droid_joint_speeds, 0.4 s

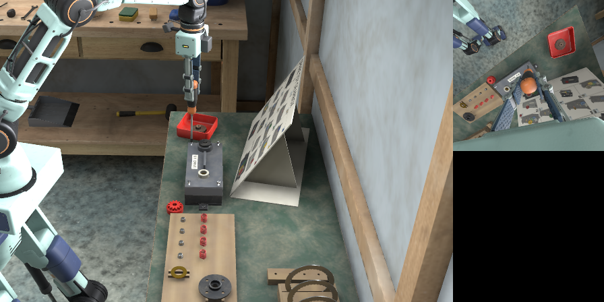R joints -26 31 30 79 -15 75 -116, 402 392 247, -1 0 -100, 11 99 -1, 32. Torso joints 368. Base. Camera 799 -1053 1051, -16 81 -56, 98 22 3

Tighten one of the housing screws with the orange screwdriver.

[-0.24, -0.10, -0.42, 0.06, 0.25, -0.08, 2.02, 0.84, 0.000, 0.000, 0.000, 0.000]
